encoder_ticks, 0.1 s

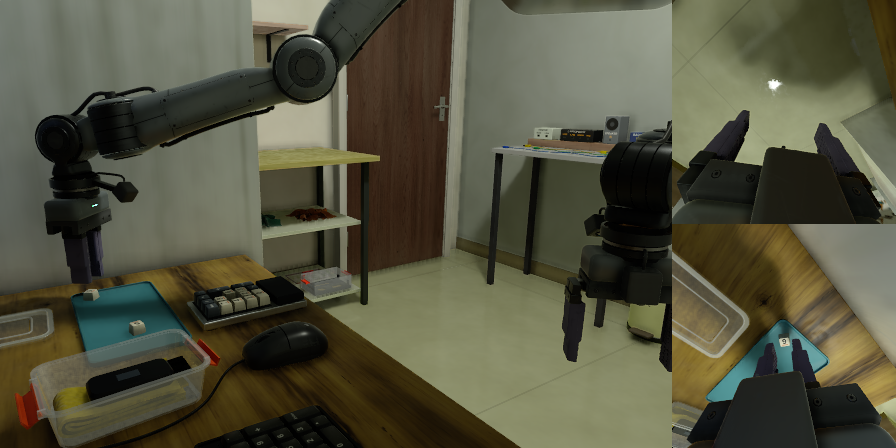R joints 19 31 60 44 13 -79 3, 282 -764 49, 0 0 -100, -99 -16 -1, 24. L joints -1 1 -44 90 8 -88 36, 321 -10 20, 0 0 -100, 0 -100 0, 94. Torso joints 516. Base. Camera 910 -208 308, -94 -23 -24, -23 97 -1
2267,2401,2736,2546,2195,1144,2081,24,2032,2060,1549,3075,2137,1042,2458,94,516,0,0,2048

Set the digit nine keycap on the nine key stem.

2270,2405,2737,2525,2191,1161,2082,24,2032,2060,1549,3075,2137,1042,2458,94,516,0,0,2048
